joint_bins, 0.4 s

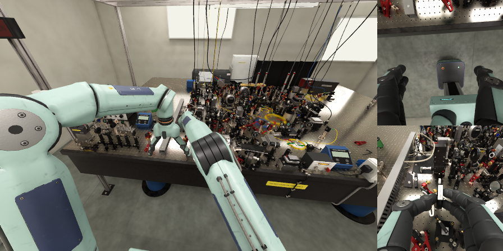R joints -49 67 -41 64 -26 30 133, 861 67 1057, 75 -8 -66, -9 -100 2, 7, tips 0 -16 176, 15 13 177, -15 13 178. L joints -21 15 -2 101 -44 85 92, 507 162 1147, 0 0 -100, 0 -100 0, 152, tips 0 92 177, 15 -91 178, -15 -91 178. Torso joints 522. Camera 58 11 1626, 82 10 -57, 12 -99 0

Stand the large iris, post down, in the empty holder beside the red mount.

155 137 153 72 129 190 77 0 128 128 128 128 128 128 128 128 128 128 128 128 128 128 128 128 255 128 128 128 128 128 128 128 128 128 128
